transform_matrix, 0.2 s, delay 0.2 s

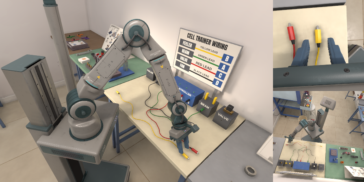R 550 8 897, 31 -28 -91, -66 -75 0, 34. Base. Camera 383 -471 1555, -13 80 -59, 98 18 4
matrix: 0.685 -0.659 0.312 0.550 -0.598 -0.752 -0.277 0.008 0.417 0.003 -0.909 0.897; gripper: 0.034
base: 0.000 0.000 0.000

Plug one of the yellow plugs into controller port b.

matrix: 0.663 -0.678 0.316 0.563 -0.616 -0.735 -0.285 -0.002 0.425 -0.005 -0.905 0.865
